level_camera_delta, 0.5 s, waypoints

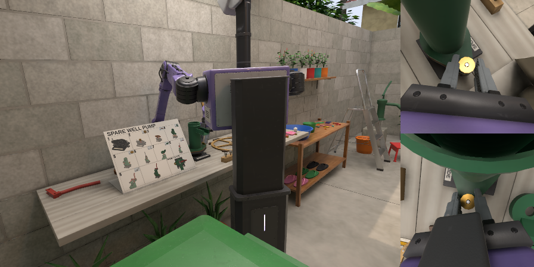R 1 398 1444, -20 90 -39, -89 0 46, 27. L -113 399 1347, 73 69 1, 1 1 -100, 31. Base. Camera 1282, -1 23 97, 100 5 0

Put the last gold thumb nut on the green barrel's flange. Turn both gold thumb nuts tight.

R499500503500593500490 L502500503499593500486 B500500500
